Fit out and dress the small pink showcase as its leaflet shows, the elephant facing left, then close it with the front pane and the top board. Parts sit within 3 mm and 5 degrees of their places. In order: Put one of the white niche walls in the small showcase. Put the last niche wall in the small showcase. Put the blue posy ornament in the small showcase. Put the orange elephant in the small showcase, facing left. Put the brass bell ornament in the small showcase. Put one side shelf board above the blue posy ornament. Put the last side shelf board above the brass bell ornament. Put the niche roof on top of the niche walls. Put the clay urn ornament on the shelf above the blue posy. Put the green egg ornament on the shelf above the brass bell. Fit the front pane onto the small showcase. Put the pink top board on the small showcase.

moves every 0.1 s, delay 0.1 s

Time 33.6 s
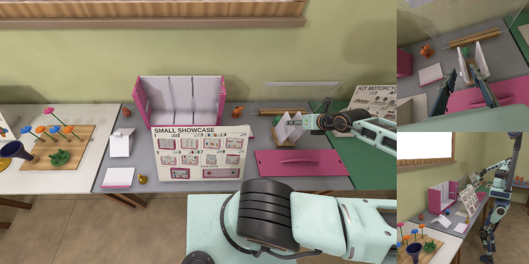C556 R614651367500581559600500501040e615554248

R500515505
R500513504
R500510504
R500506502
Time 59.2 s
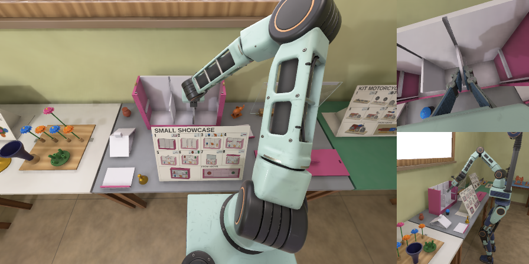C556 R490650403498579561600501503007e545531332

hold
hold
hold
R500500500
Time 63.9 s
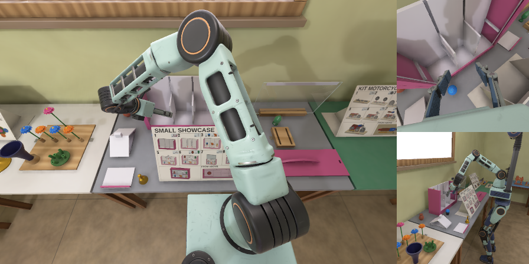C556 R451645375537579548589484458073e500543334

R465534493503501505500
R474541494504499507500
R484543494504499508500
R492540495504500508500
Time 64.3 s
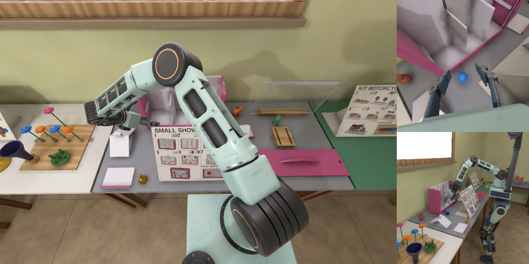C556 R434662372533580550589492455073e485559333

R498528496503502506500
R501515498502503504500
R501505500500502502500
hold
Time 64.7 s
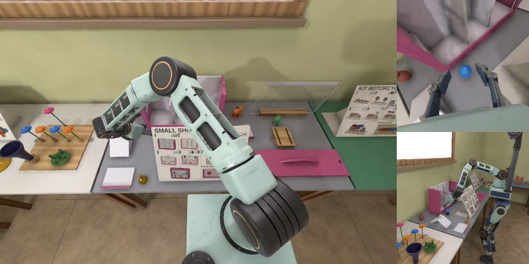C556 R433672370529580552587500452073e483562333

R500500500
hold
hold
R500501501
R501509501
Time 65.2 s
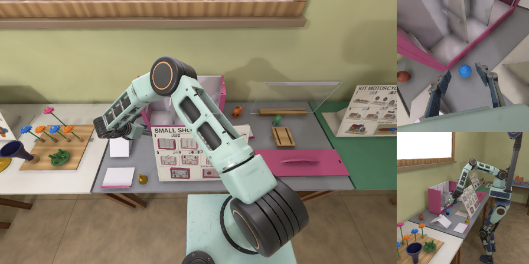C556 R434672370529581551587500451073e483562334

R502517502e500514504
R502521504
R503522505
R503521504
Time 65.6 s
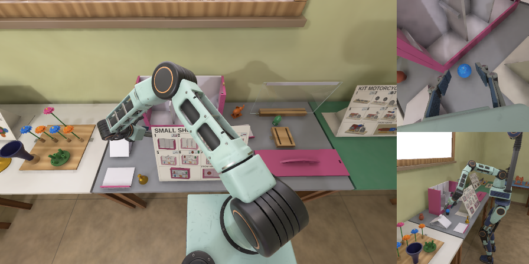C556 R434679371529581551587500451073e483568335

R503518505
R503515504
R502512503
R501507502
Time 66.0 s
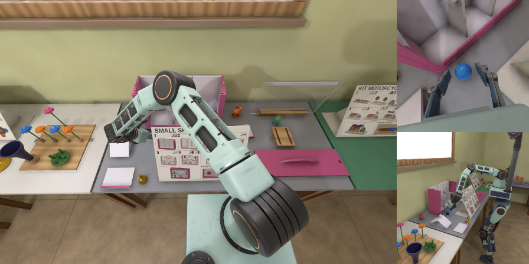C556 R436687373529581551587500451073e482573335

hold
hold
hold
hold
R501500500500500500466
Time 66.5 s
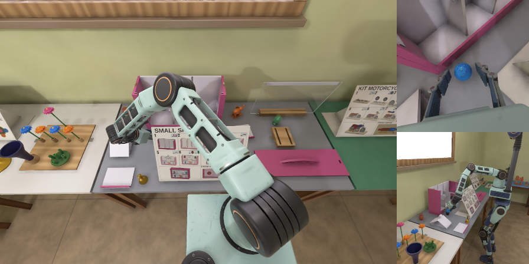C556 R436689374529581551587500451073e482574336

hold
hold
hold
hold
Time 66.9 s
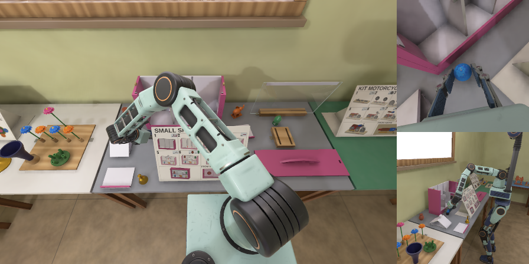C556 R436689374529581551587500451046e482574336

hold
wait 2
R500497500500500500490
R500490500
R500484500
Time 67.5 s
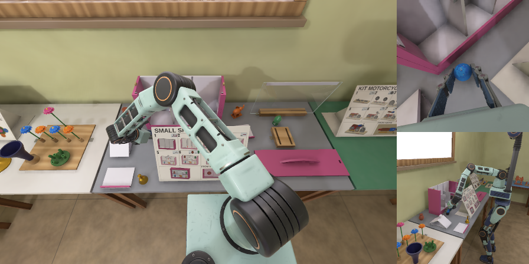C556 R436688374529581551587500451045e482574336

R500480500
R499481500
R499484500
R500489500
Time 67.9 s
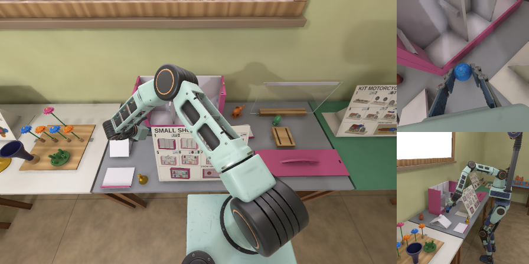C556 R436680374528581551587500451044e484568336

R500495500
hold
hold
hold
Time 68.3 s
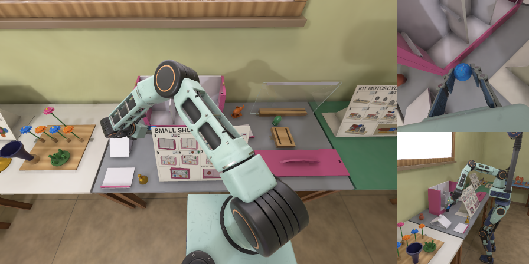C556 R436677374529581551587500451044e485566335

R501490500500499500500
R500477500500497500500
R500464500500495500500
R499457501500493501500
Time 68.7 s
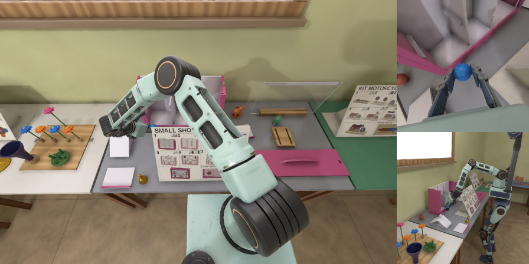C556 R436673374527581552588500453044e486562335

R499452502500489501500
R499452502500486501500e528463497
R500461503499484502500e531468498
R503472507499483502500
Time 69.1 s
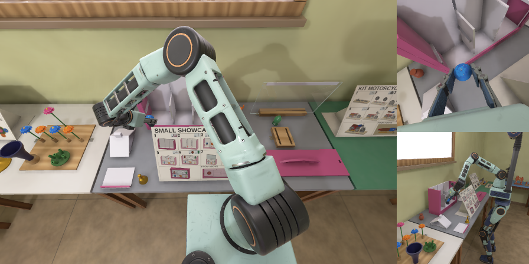C556 R435653374517581556595502468044e496546334

R512487513500483502500
R519500519500484501500
R519516527500489500500
R514528533501494499500
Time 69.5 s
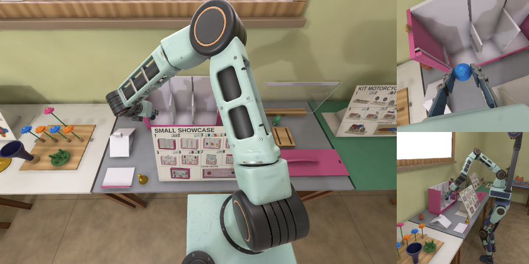C556 R440646379500581558600504493044e510536334

R505534534501497498500
R498535532501498498500
R494533528
R493532526501500499500
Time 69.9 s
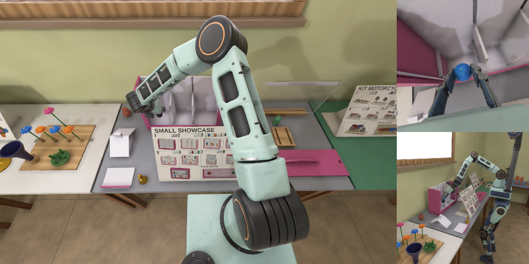C556 R443659394499581558600502500044e511547340

R494530522
R495528519e493530508
R497522514
R498517510
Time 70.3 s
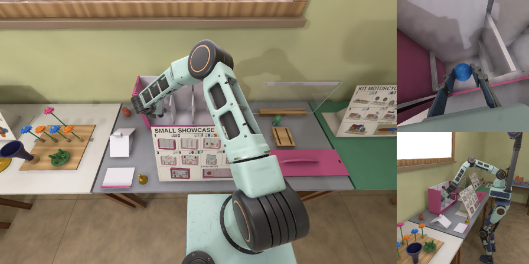C556 R441673404500581559600500500044e506560344

R498509505
R499503501500500500500
hold
hold
hold
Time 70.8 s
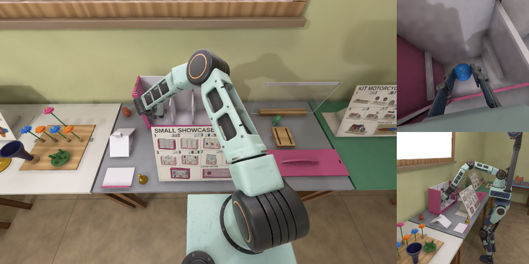C556 R440677407500581559600501500044e505565345

R500501500
R501503501500499500500
R501505501
R501505501
R500505501
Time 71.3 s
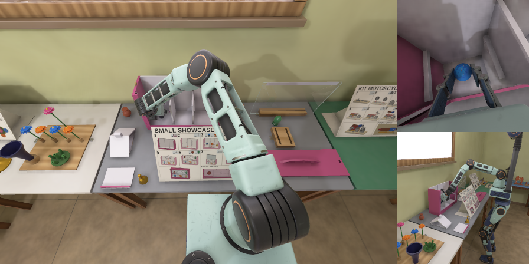C556 R440679407499581559600501501044e505566345

R500505500
R500505500
R500504500
R500504500
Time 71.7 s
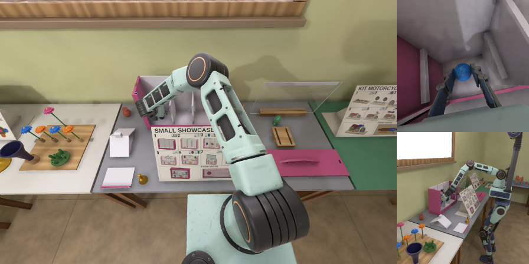C556 R440681407499581559600501501044e505567345

R500505500
R500500500
hold
hold
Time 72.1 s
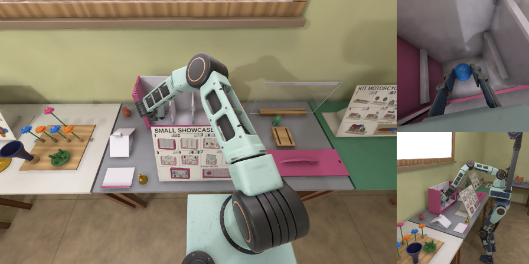C556 R440681407499581559600501501044e505568345

hold
hold
hold
R500500500500500500517
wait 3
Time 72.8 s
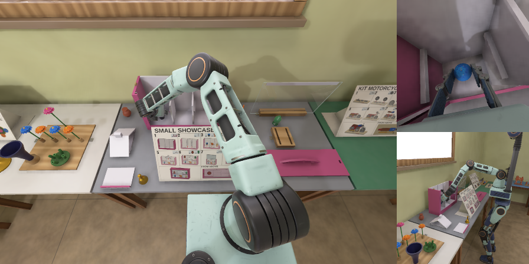C556 R440681407499581559600501501053e505568345

hold
hold
R500496498
R500489494
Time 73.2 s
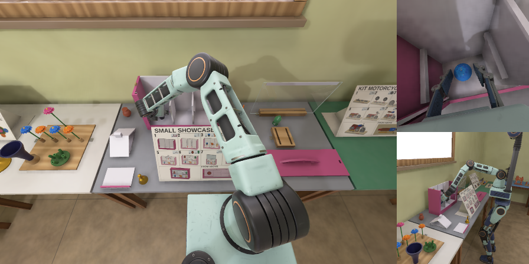C556 R440681407499581559600501501062e505568345

R500482491
R500478490
R501479488499501501500
R503480485499503504500
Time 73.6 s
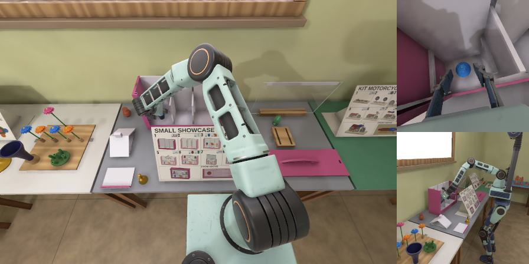C556 R440673403499581559600501501062e506561344

R505479482499504507500
R507478481499505509500
R509476479498506509500
R511474479498506509500
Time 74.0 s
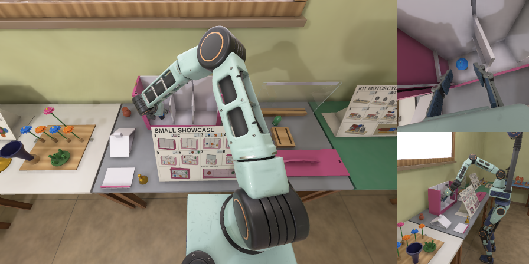C556 R443663395493581558599512494062e512551342

R514471478498506510500
R518468476497507511500e533470487
R523465476497508511500
R528464477497509511500
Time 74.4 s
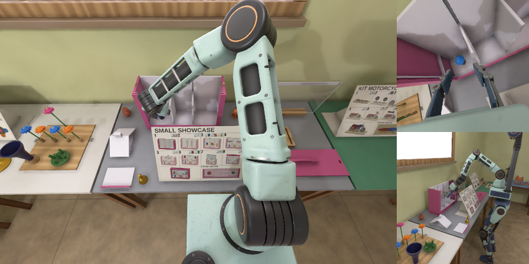C556 R450650385486581556595527484062e525538337

R533464480497509510500
R538466485497508508500
R541469490497508506500e535467462
R545471494497508504500e532469458
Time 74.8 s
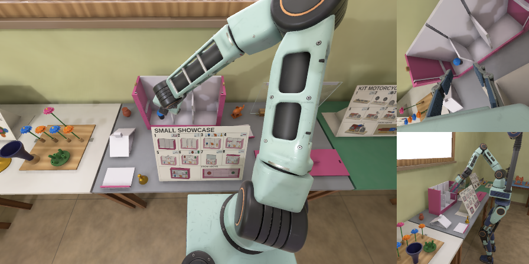C556 R465634377482581556587539471062e541522324

R547473498498507503500
R549475502499507501500
R549479505500507500500
R550481508500508499500e509483461
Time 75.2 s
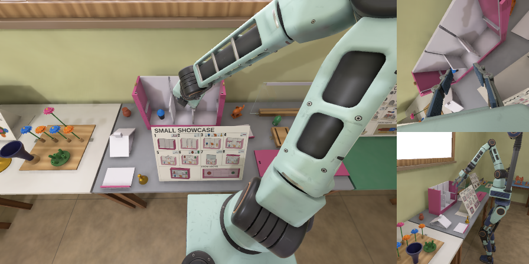C556 R489622376485581556581542460062e553506300

R552483510500508498500e508488467
R552486512500507497500e508492474
R552488515499507497500e511497482
R550491517499507497500e514501490
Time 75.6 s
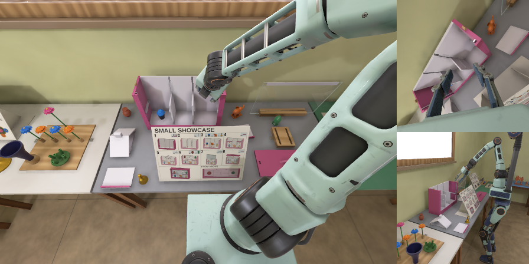C556 R509616381493582557578540452062e556503289

R550495519499508497500e518505498
R550498520498508497500e521509504
R549502524497509498500e523514512
R547508527496509498500e525519521
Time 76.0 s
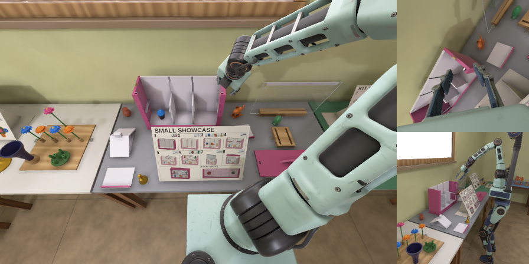C556 R531614389503584555574535442062e564505288

R543515529493510499500
R536523530490510500500
R528531530487510501500
R521537529486510502500
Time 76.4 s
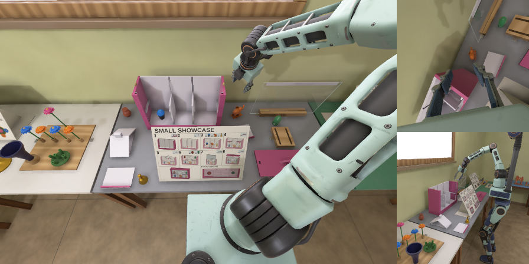C556 R548622402510590542564527428062e576517300

R515542526485509502500
R510546522485508502500
R506550518487506502500
R504552514489505502500e494551536
